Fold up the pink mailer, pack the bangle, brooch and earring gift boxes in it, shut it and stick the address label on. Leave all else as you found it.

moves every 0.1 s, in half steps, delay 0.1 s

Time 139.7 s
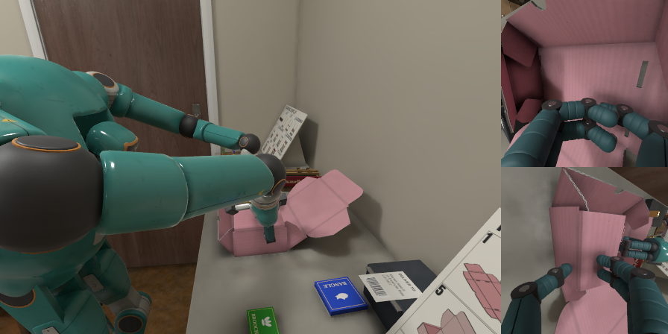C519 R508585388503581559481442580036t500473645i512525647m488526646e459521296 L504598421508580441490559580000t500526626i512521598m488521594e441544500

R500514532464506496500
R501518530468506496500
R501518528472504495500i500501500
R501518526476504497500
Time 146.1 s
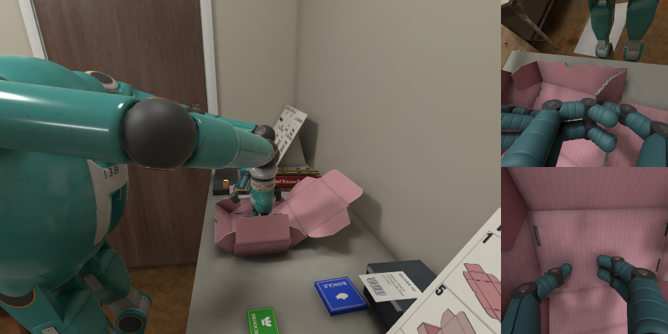C519 R507599400499599515487485598036t500473645i512526646m488526646e472516330 L489589422462577448466541585000t500531629i512521598m488521594e449537493

L487516471492496500500
L485518479490494500500
Rt500491503 L485520485490492500500
L484522489490494500500
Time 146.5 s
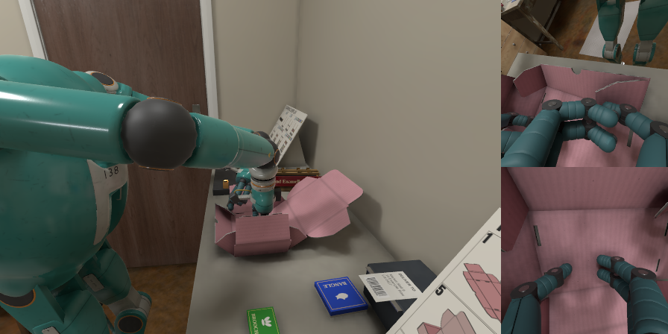C519 R507599400499599515487484598036t500473645i512526646m488526646e472516330 L486592416464573442463546581000t500531629i512521598m488521594e447541492

L488518493492496500500
L494514496
L504502500502502500500
L520484505510506500500
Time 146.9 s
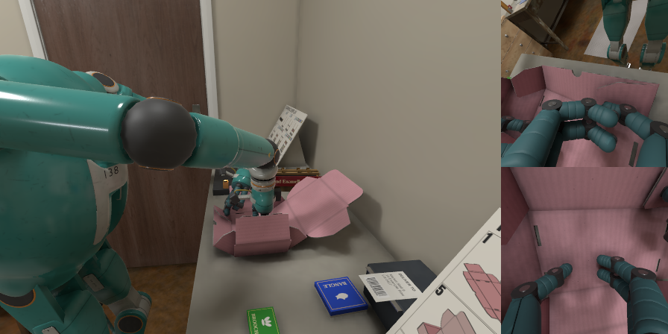C519 R507599400499599515487485598036t500473645i512526646m488526646e472516330 L484595415466571438461549578000t500531629i512521598m488521594e444545495

L533468516514508501500
L537466530514508503500
Rt500491502 L534464540512506501500
L528460545512504499500
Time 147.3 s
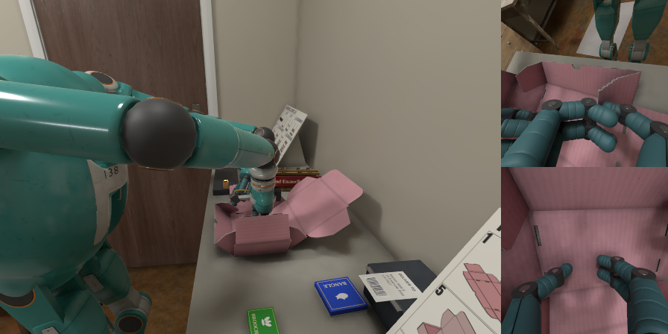C519 R507599400499599515487485598035t500474645i512526646m488526646e472516330 L490588420462576447465541584000t500531629i512521598m488521594e449539491

L510468541516506495500e507458518
Rt500492503 L485486527525508489500
L467498516529510487500
L461502514531510487500
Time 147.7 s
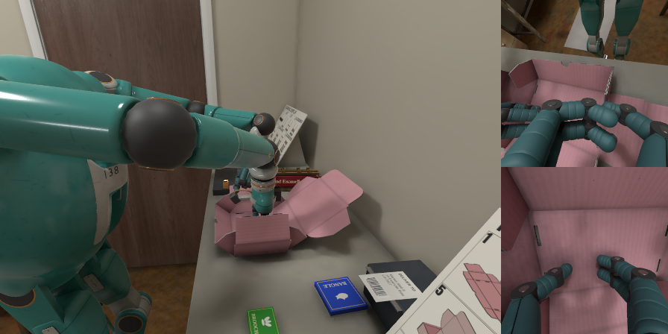C519 R507599400499599515487485598035t500474645i512526646m488526646e472516330 L489583428465585461472530591000t500531629i512521598m488521594e450531494

L461502514531510487500
L461504514531510487500
L461504512531510487500
L459504512531510487500
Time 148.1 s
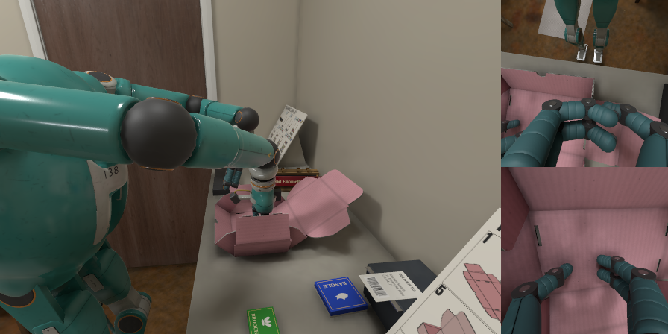C519 R507599400499599515487485598035t500474645i512526646m488526646e472516330 L480583431472595484481510598000t500531629i512521598m488521594e450526498

L459504514531510487500
L461504514531510487500
L465504512527508489500
L476504507518506493500
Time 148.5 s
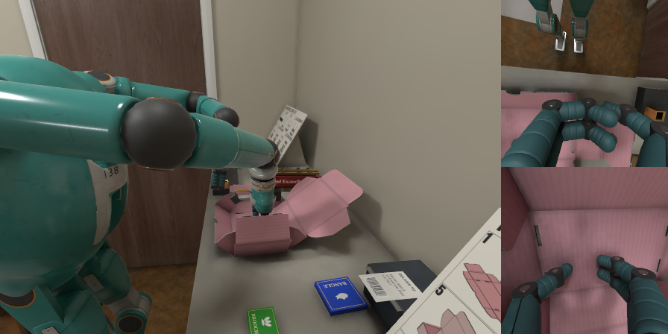C519 R507599400499599515487485598035t500474645i512526646m488526646e472516330 L471584435482598508488489599000t500531629i512521598m488521594e451523498

L486502503512504497500
hold
hold
hold
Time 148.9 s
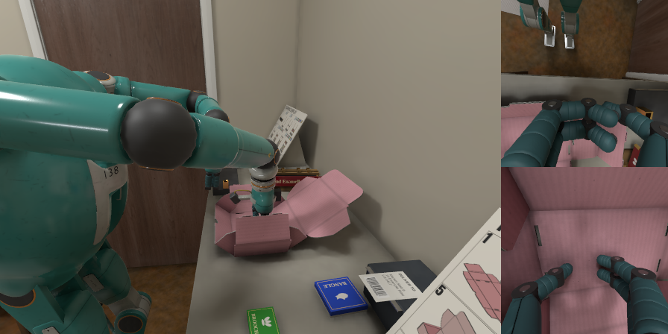C519 R507599399499599515487485598035t500474645i512526646m488526646e472516330 L468584436485598516490482598000t500531629i512521598m488521594e452522496

L506516500
L510532500
L512538501500500500500
L512534501
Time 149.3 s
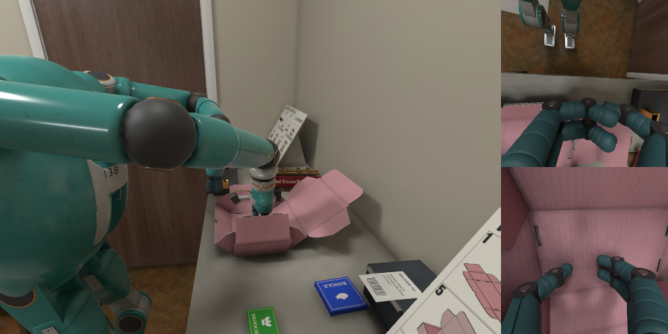C519 R507599400499599515487485598035t500474645i512526646m488526646e472516330 L470589436485598516490482598000t500531629i512521598m488521594e452523496

L520526503
L526516503500500498500
L528506503
L528502503500500498500
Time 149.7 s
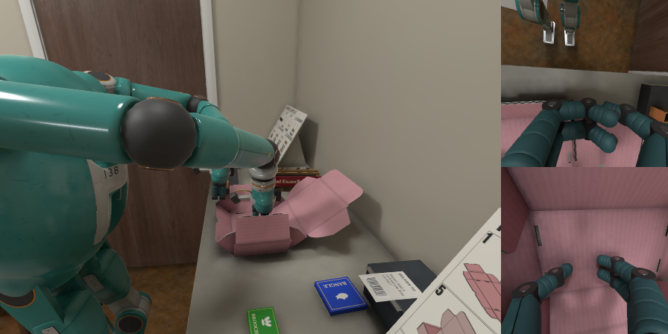C519 R507599400499599515487485598035t500474645i512526646m488526646e472516330 L474593436486598516489482598000t500531629i512521598m488522593e452526494

L532504506500500496500
L538504506500500494500
L540508506502500494500
L540512504502500494500
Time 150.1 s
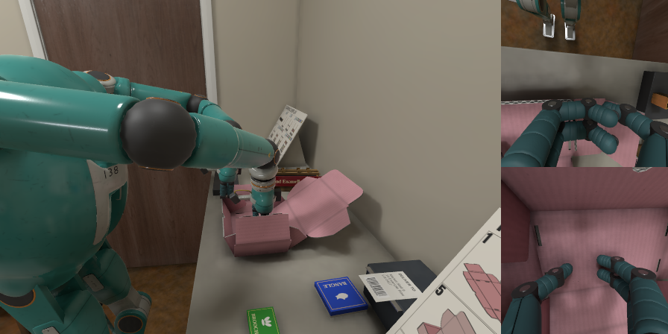C519 R507599400499599515487485598035t500474645i512526646m488526646e472516330 L480593437489598516489483598000t500531629i512521598m488522592e453525493

L536514504500500492500
L532516506500500492500
L526518505502500494500i500499500
Rt500491502 L522522505502500494500i500499501e504500494
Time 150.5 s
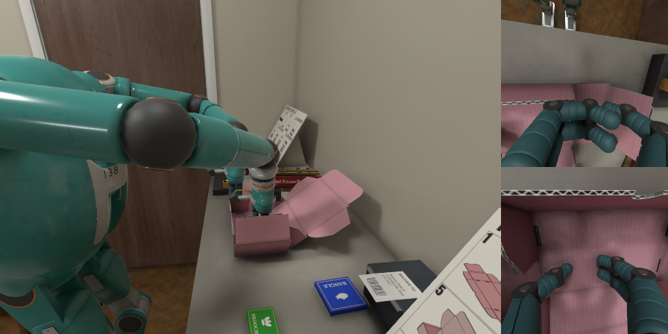C519 R507599399499599515487485598035t500474645i512526646m488526646e472516330 L487594438495598517488483598000t500531629i512522595m488521593e453525492

L516520507
hold
hold
hold
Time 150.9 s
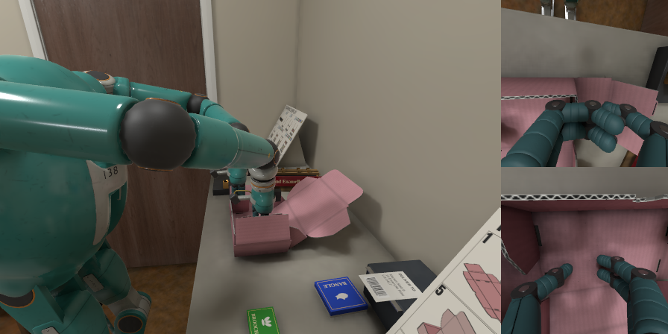C519 R507599399499599516487484598035t500474645i512526646m488526646e472516330 L489595438497599516488483598000t500531629i512523591m488521594e454524491

R496512502504492500500t500498501i500499500m500499500
R494500504504482498500t500504499i500496499m500496499
R494482508506474496500t500509498i500492498m500492498
R493464512506468494500t500512497i500491498m500491498 L502516506
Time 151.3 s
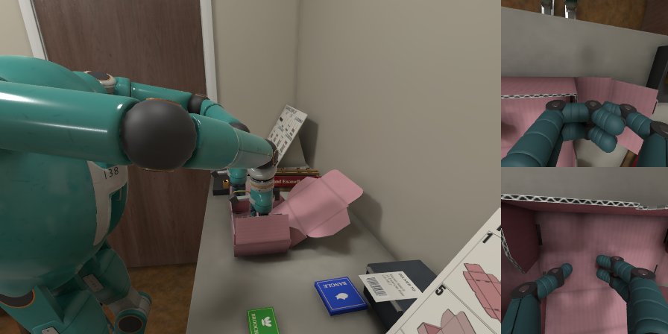C519 R506599400498599516478484596032t500475645i512524646m488524646e472516330 L490595438497599516488483598000t500531629i512523590m488521594e454524491

R495454514506464492500t500497501i500502501m500502501
R493456514504464492500 Li500498506
R491460512504464492500
R491466512502464494500
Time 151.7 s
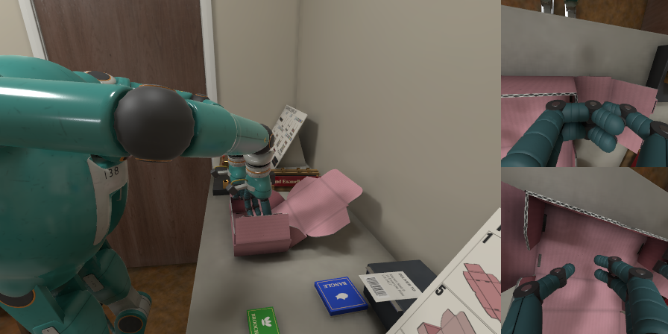C519 R504589403500598520453482586030t500476645i512523646m488523646e472512327 L490595438497599517488483598000t500531629i512523591m488521594e454524491

R489476512502464494500e500482498
R487482511504464492500
R487488511504466492500
R485492511502466492500
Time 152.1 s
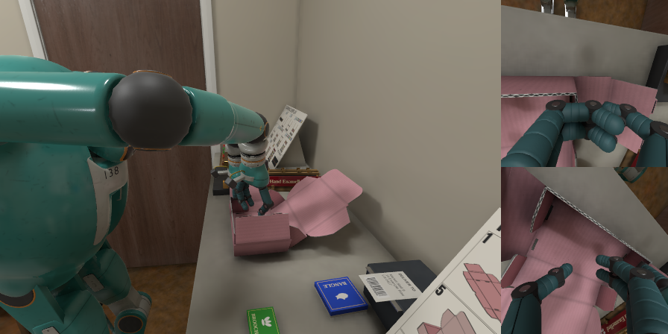C519 R501583405500597523430484570033t500474645i512524646m488525646e472508326 L490595438497599517488483598000t500531629i512523591m488521594e454524491

R485496511502464492500
R483498511504464494500
R483500511504464494500
R483500511504464492500
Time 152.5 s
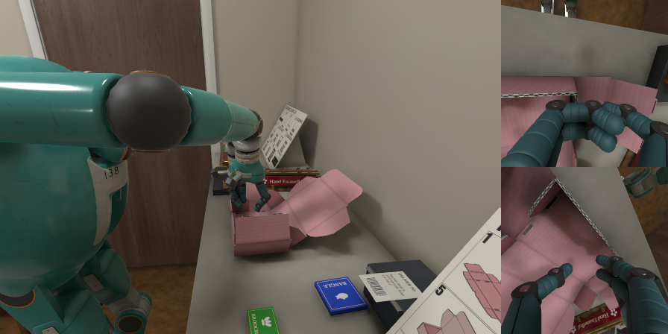C519 R498582408500597525413487548034t500474645i512524646m488525646e472508325 L490595438497599517488483598000t500531629i512523591m488521594e454524491

R483500511502466492500
R484500509502466492500e500496500
R483500511504464492500
R481500511504464492500
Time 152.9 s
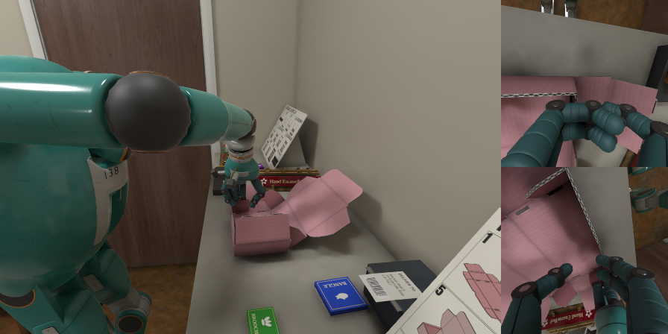C519 R494581410499596528403493523034t500474645i512524646m488525646e472508324 L490595438497599517488483598000t500531629i512523591m488521594e454524491

R477500511502464494500
R476504509502466494500
R470526509502468494500
R472546509502474494500
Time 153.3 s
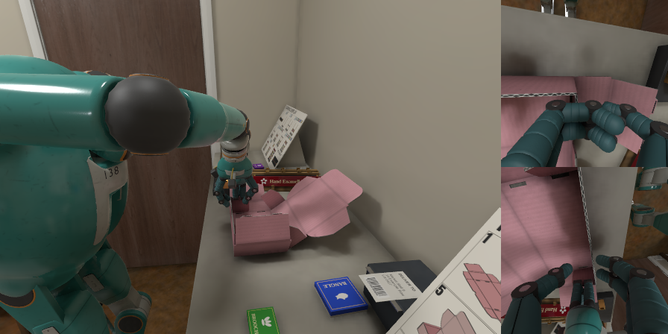C519 R488581412497595530400498496034t500474645i512524646m488525646e472509324 L490595438497599517488483598000t500531629i512523591m488521594e454524491

R482552505502486496500
R494546502
R500528500e500510504
R502512500
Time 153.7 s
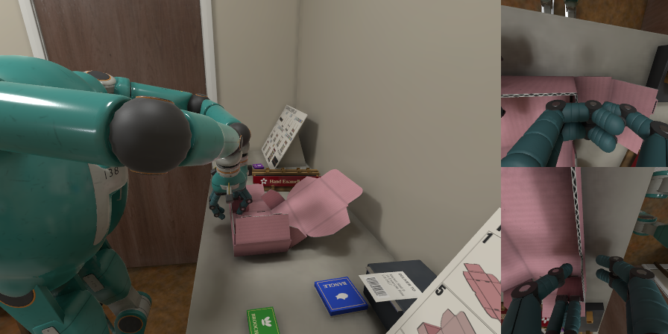C519 R484591413497595531401501487034t500474645i512524646m488525646e471515325 L490595438497599516488483598000t500531629i512523591m488521594e454524491

hold
hold
Rt500503500i500496500m500496500
Rt500504500i500495500m500495500
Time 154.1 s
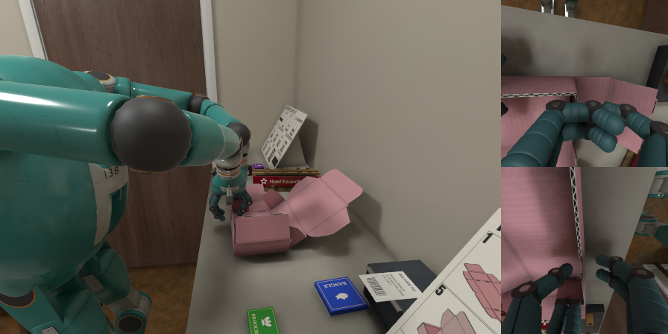C519 R484592413497595530401501487034t500474645i512524646m488525646e471515325 L490595438497599517488483598000t500531629i512523591m488521594e454524491

hold
Rt500504500i500495500m500495500
Rt500504500i500495500m500495500
Ri500495500m500495500
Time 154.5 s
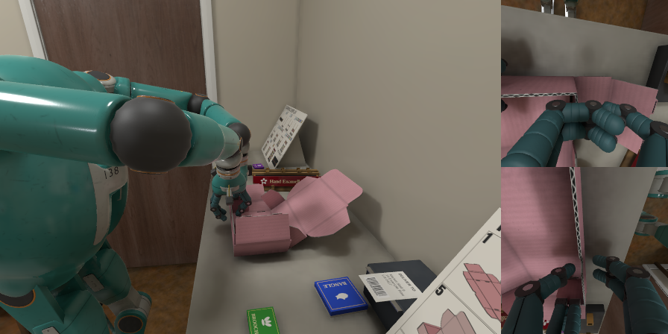C519 R484592413497595531401501487023t500479645i512519646m488519647e471515325 L490595438497599516488483598000t500531629i512523591m488521594e454524491

Rt500504500i500495500m500495500
Rt500504500i500495500m500495500
Ri500495500m500495500
Rt500504501i500495500m500495500
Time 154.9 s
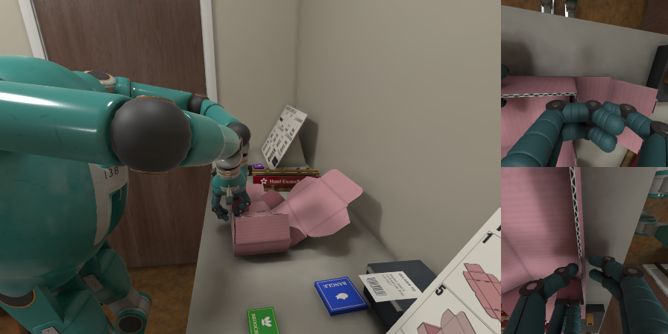C519 R484592413497595531401501487013t500483645i512513647m488513647e471515325 L490595438497599516488483598000t500531629i512523591m488521594e454524491

Rt500504501i500495500m500495500
Rt500504500i500495500m500495500
Rt500505500i500495500m500495500
Rt500506500i500495500m500495500
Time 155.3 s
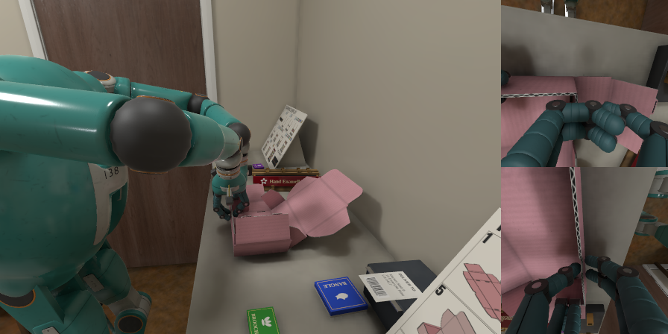C519 R484592413497595531401501487004t500487646i512508647m488508647e471515325 L490595438497599516488483598000t500531629i512523591m488521594e454524491

Rt500503500i500497500
Rt500510495i500492496m500492496
Rt500520488i500483491m500484491
Rt500528481i500477486m500478486
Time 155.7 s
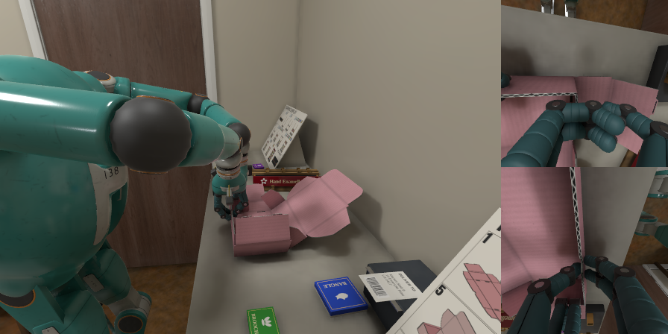C519 R484591413497595531401501487000t500490646i512506647m488505647e471515325 L490595438497599517488483598000t500531629i512523591m488521594e454524491

Rt500527482i500479487m500479487
Rt500528483i500478488m500479488
hold
hold
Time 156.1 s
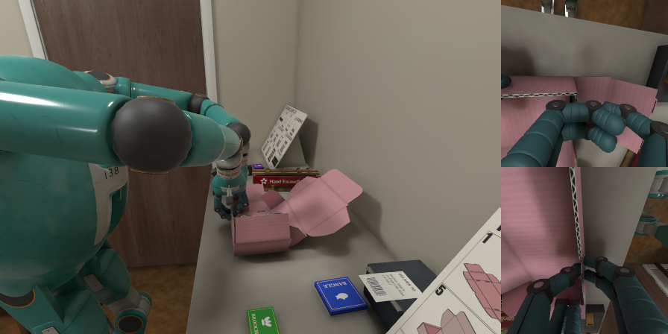C519 R484592413497595530401501487000t500491645i512505646m488504646e471515325 L490595438497599516488483598000t500531629i512523591m488521594e454524491

hold
hold
hold
hold
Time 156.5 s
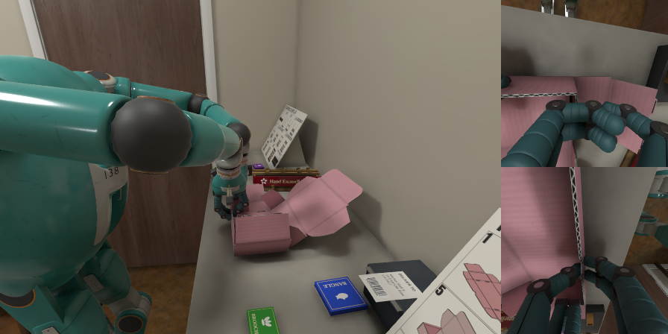C519 R484592413497595530401501487000t500491645i512505646m488504646e471515325 L490595438497599516488483598000t500531629i512523591m488521594e454524491

hold
R502504500
R502508500
R502512500
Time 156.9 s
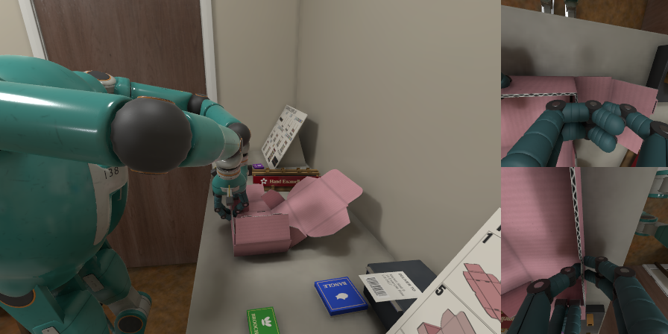C519 R485592413497595530401501487000t500491645i512505646m488504646e471515325 L490595438497599516488483598000t500531629i512523591m488521594e454524491

R502516500
R502520500
R502522500
R502522500
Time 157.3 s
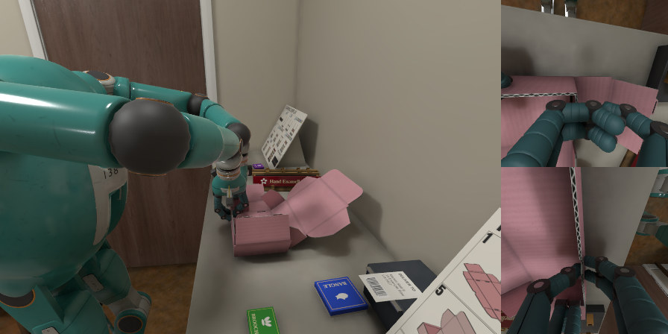C519 R485592413497595531401501487000t500491644i512505646m488504646e471515325 L490595438497599517488483598000t500531629i512523591m488521594e454524491

hold
hold
L504494506
L514472507
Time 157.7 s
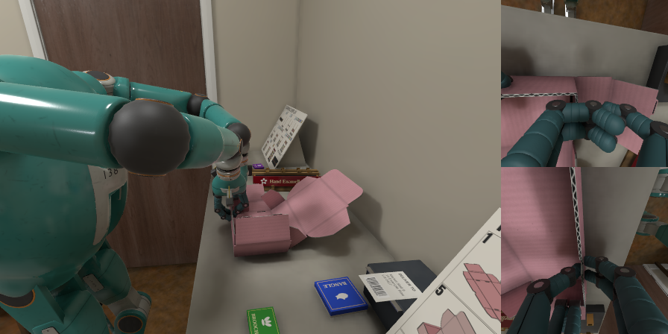C519 R485592413497595531401501487000t500491644i512505646m488504645e471516325 L490595438497599517488483598000t500531629i512523591m488521594e454524491

L544456508502500492500
L572454509503500486500
L588468512503500484500
L594480513503500484500
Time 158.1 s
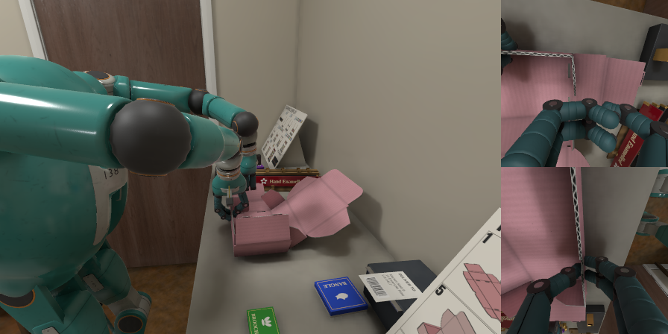C519 R485592413497595531401501487000t500491644i512505646m488505645e471516325 L501586440503598518486482598000t500531629i512521596m488521594e456520490

L598490513503500486500
L598500513501500486500
L592516512501500488500
L580532510500500490500
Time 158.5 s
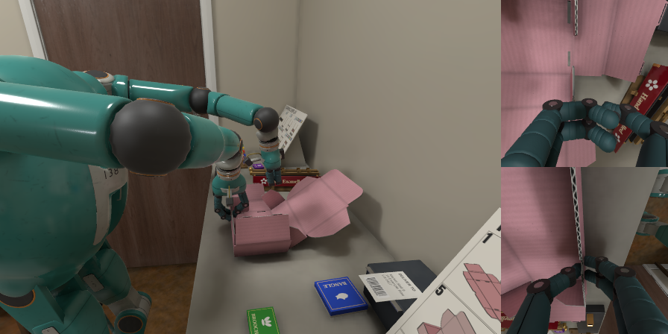C519 R485592413497595531401501487000t500491644i512505646m488505645e471516325 L522584443513597519484483597000t500531629i512521596m488521594e459518482

L548542506
L512544501
L486532499500500500500
L472518497500500502500e495502518
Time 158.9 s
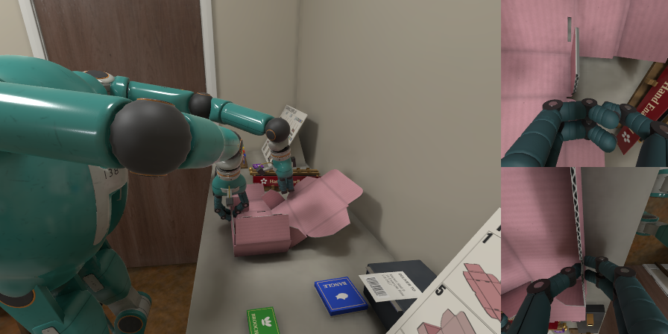C519 R485592413497595531401501487000t500491644i512505646m488505645e471516325 L529592443516597520484483597000t500531629i512521596m488521594e460522474

L466504496e495494526
L464502496500500502500e495496528
L462504496
L462508496
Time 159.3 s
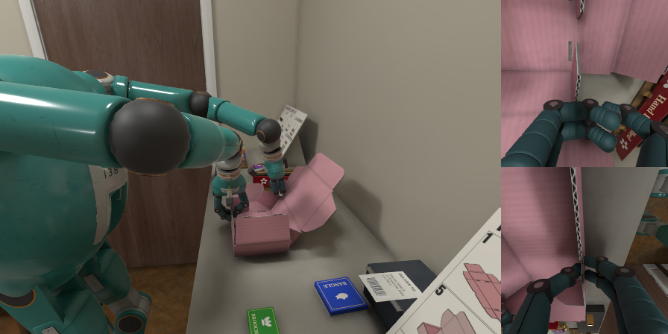C519 R485592413497595531401501487000t500491644i512505646m488505645e471515325 L522592442515597520484483597000t500531629i512522595m488521594e459522479

L464510496
L466514496
L470516499
L472518499
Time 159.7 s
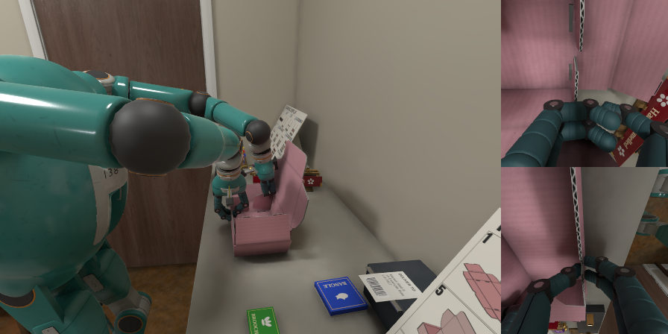C519 R485592413497595531401501487000t500491644i512505646m488505645e471516325 L514593441515597519484483597000t500531629i512522595m488521594e457522484

L476520499
L480522501
L490518502
L494516502
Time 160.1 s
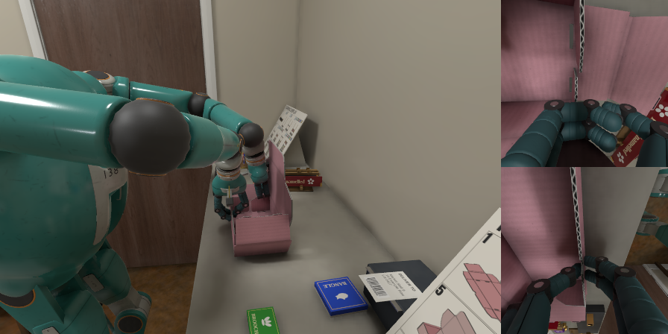C519 R485592413497595531401501487000t500491644i512505646m488505645e471516325 L510594441516597519484483597000t500531629i512522593m488521594e456523487

hold
hold
hold
hold
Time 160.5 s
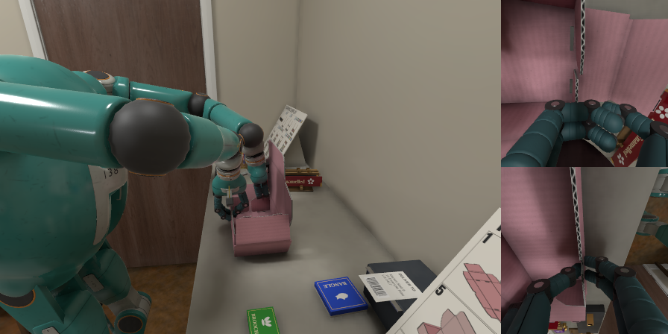C519 R485592413497595531401501487000t500491644i512505646m488505645e471516325 L510595441515597519484483597000t500531629i512523593m488521594e456523487

L494516504502500502500
R502520500 L488516505502500504500
L482518503502500506500
L480516503500500506500
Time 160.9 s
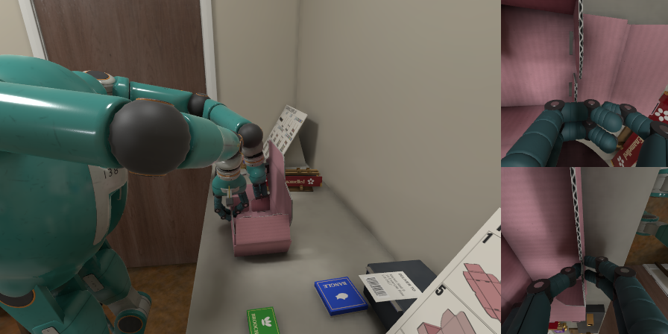C519 R485592413497595531401501487000t500491644i512505646m488505645e471516325 L508595441513597519484483597000t500531629i512522594m488522592e456524487

L474516501499500512500i500500501
L470518501499500518500i500500501
L470520499499500520500
L472522499499502520500
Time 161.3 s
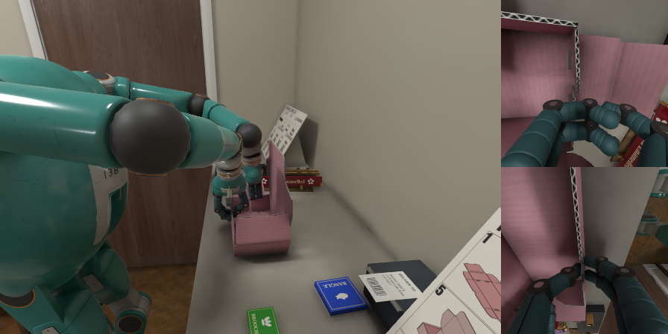C519 R485592413497595531401501487000t500491644i512505646m488505645e471516325 L503596440505598518485483597000t500531629i512521596m488523590e455524488

L482524501501500514500
L494522502
hold
hold
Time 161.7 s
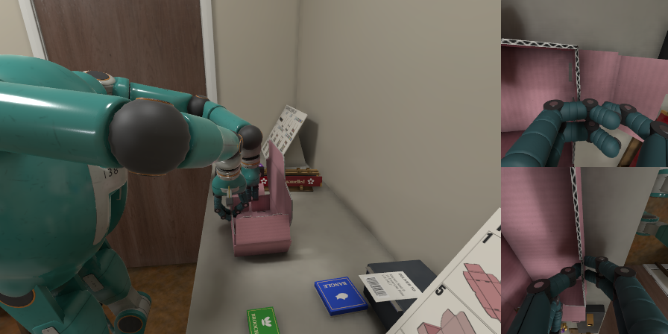C519 R485592413497595531401501487000t500491644i512505646m488505645e471516325 L500597440499599517487483598000t500531629i512522595m488523590e455525487

hold
hold
hold
L498518504
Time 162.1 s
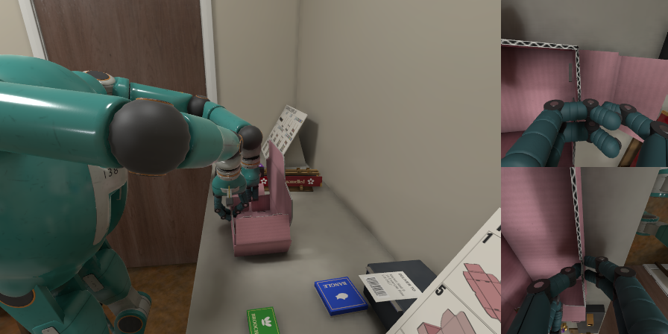C519 R485592413497595531401501487000t500491644i512505646m488505645e471516325 L500597440499599517487483598000t500531629i512522595m488523590e455526487

hold
hold
L494518502502500500500
L492518502502502496500
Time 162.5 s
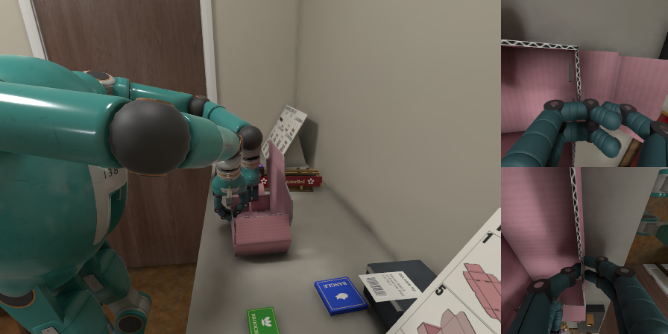C519 R485592413497595531401501487000t500491644i512505646m488505645e471516325 L500597440499599517486483598000t500531629i512522595m488523590e455526487

hold
hold
hold
R502510498t500514493i500488495m500489495
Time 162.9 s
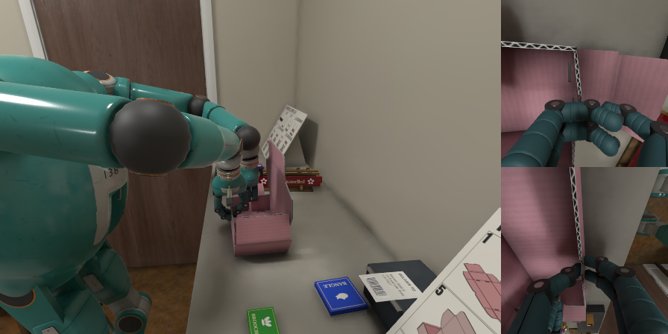C519 R485592413497595531401501487000t500491644i512505646m488505645e471516325 L500597440502598517487483598000t500531629i512523594m488522591e455526488

R502502498t500499500i500499500m500499500 Li500498504m500499503
R502502500t500499500i500501500m500501500
R502498500t500498500i500503500m500503500
R504478496t500497500i500503500m500503500
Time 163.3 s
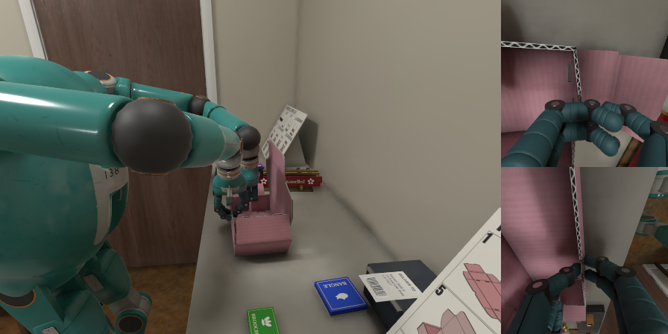C519 R485592413497595530401501487000t500489645i512507647m488506646e471515325 L500597440502598517487483598000t500531629i512523593m488522591e455526488

R504456492t500492500i500510500m500510500
R509438482500508504500t500483500i500519500m500519500
R513430477502520508500t500487500 L492518500
R517446473502528508500i500511500m500512500e493466470
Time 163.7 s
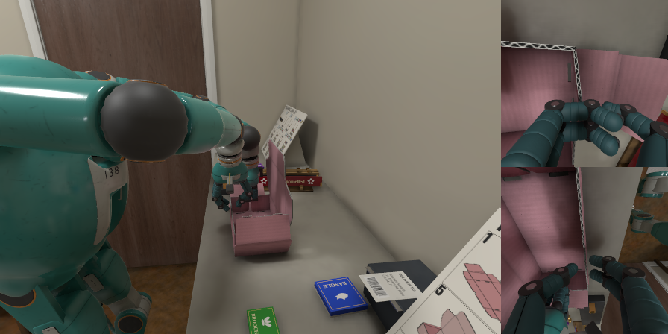C519 R486581410497595531400499492023t500478645i512519647m488518646e471510322 L500597440502598517487483598000t500531629i512523593m488522591e455526488

R519468473502532510500e493476474
R519482473501536512500m500501500
R521484473502536510500
R519486473502536510500
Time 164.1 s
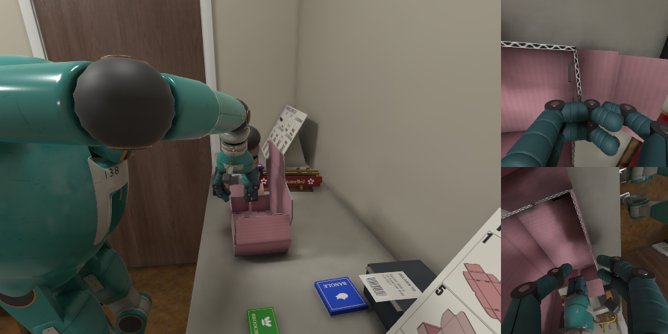C519 R491573404498594533402492517036t500473645i512526647m488526646e469505316 L500597440502598517487483598000t500531629i512523593m488522591e455526488

R521488475502536510500
R521488475502534510500
R521486475504534510500
R519486475504536510500
